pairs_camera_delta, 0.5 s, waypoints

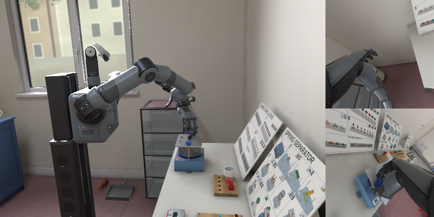R 148 122 1383, 5 98 20, 33 17 -93, 34, tips 16 22 124, 26 72 125, 6 72 125, -13 40 66. L 97 -15 1715, 5 97 22, -94 12 -33, 96, tips 17 32 109, 31 -126 110, 6 -127 111, -20 -126 107. Base. Camera 573, -5 -98 -22

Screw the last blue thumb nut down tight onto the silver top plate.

R: position x=-2 y=-1 z=+1 rotation rx=-2.4 ry=-57.9 rz=-12.1 grip=+1 thumb thumb_x=+0 thumb_y=+0 thumb_z=+0 index index_x=+0 index_y=+1 index_z=+0 middle middle_x=+0 middle_y=+0 middle_z=+0 ring ring_x=+0 ring_y=+0 ring_z=+0 | L: position x=+0 y=+0 z=+0 rotation rx=+0.1 ry=+0.0 rz=+0.0 thumb thumb_x=+0 thumb_y=+0 thumb_z=+0 index index_x=+0 index_y=+0 index_z=+0 middle middle_x=+0 middle_y=+0 middle_z=+0 ring ring_x=+0 ring_y=+0 ring_z=+0 | base forward=+0 left=+0 turn_left=+0.0
